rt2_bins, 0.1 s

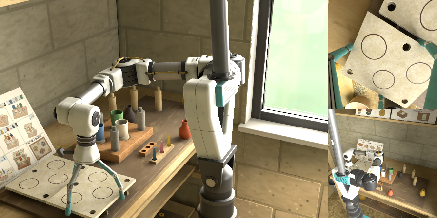R 350 278 36, 0 10 -99, -1 -99 -10, 175, tips 0 -98 194, 100 52 187, -100 51 187. Base. Camera -429 1189 887, 43 -80 -41, -88 -47 -2

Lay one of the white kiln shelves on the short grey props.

0 128 128 128 128 128 128 0 128 128 128 128 129 128 128 128 128 128 128 128
